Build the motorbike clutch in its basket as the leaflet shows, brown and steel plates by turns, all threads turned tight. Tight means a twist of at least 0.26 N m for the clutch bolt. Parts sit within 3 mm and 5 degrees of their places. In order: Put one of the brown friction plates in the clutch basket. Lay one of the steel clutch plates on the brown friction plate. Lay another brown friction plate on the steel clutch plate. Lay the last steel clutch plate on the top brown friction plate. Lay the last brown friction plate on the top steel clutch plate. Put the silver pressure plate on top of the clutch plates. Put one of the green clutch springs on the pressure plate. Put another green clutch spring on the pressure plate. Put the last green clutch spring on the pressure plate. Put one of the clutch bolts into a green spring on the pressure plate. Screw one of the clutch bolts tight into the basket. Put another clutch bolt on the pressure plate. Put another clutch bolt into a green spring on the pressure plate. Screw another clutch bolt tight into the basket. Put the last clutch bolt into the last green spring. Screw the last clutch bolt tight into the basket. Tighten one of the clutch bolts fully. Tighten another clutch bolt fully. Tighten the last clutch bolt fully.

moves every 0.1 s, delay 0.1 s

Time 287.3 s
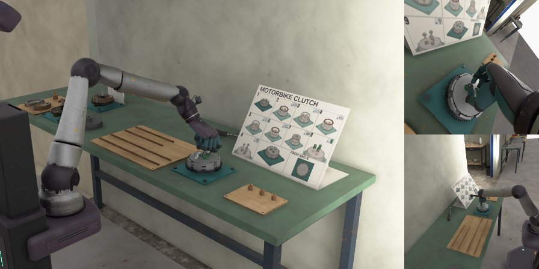C521 R505679676498600500593502464004t517533606i518561607m507544569r490540561l478539555e405596647

R501500500501443499500t500500501m500500501r500500501l501500501
R501499499501447498500
R501500499501450498500
R501500499501450499500t498499501
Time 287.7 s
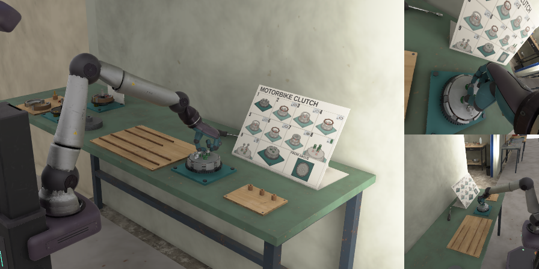C521 R506679677498600499595502530004t518534606i518561608m507544570r490541563l479539557e411589628

R501500500501450499500
R501500500501447500500
R501500501502440500500
R501499501502432500500i500498500
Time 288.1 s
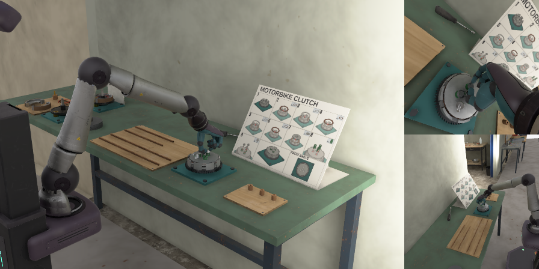C521 R506679676499600498565502576004t517534606i518562608m507544570r490541563l479539557e421590615

R501499501503427500500
R501499501502425501500t500499501
R500500500502424501500
R500501500501424501500i500501500m500500501
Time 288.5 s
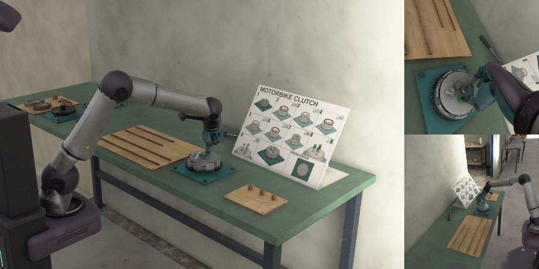C521 R506679677501600499494501600004t517533607i518560608m507544570r490541563l479539557e440599607

R499502499501424501500t501500500m500500502r500500502l500500501
R499503499500433501500t501505500i501495500m499500504r500499503l500500503
R499502498500455501500
R499502498i500499500
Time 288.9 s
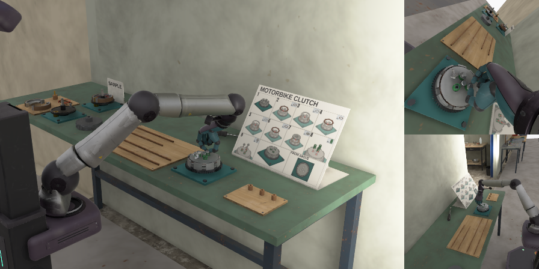C521 R506679678501600500422501563004t517533607i518561608m507543572r490540565l479539558e457616614

R500502497499492501500t500501498i500496497
Rt500504497i501493495m500500497r500501498l500500498
Rt501507495i502489493r500500497l501500497
R500501498500509500500m500500497
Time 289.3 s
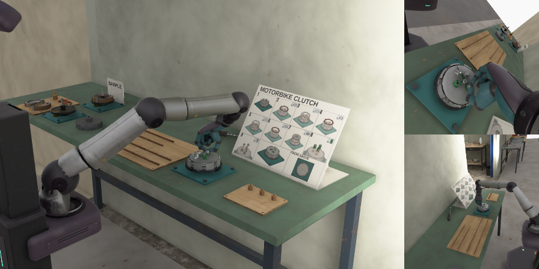C521 R506679678500600500411500546002t517535606i518560609m506543574r490540565l479539559e460621619

R501501498500530500500i502489494m500500497r500500497l501501497
R501501497500552500500m500500497r500500497
R501501497500567500500m500500497l500500498
R501501496500574500500m500500497r500500497l500500498
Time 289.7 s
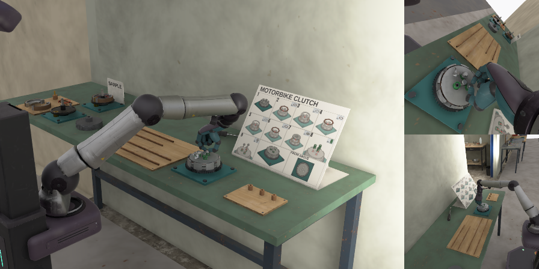C521 R506679678500600500425500566002t518535605i518560608m506544569r490540561l479540555e457616614

R501501496500576500500
R500501496501577500500m500500497r500501497l500501498
R500501495501577500500
R499501495501574500500m500501497l500501498
